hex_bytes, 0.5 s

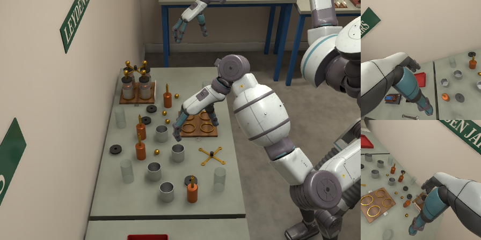R 43 850 1607, 0 100 0, -92 0 -39, 119, tips 21 -14 152, 30 130 154, 6 130 155. L 44 842 943, 0 100 0, 92 0 39, 119, tips 22 14 152, 30 -130 154, 6 -130 154. Base. Camera 1243, -1 65 76, 100 1 0

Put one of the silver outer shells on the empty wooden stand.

8008008008008008000008008008008008008008008008008008008008008008000008008008008008008008008008008299628AE
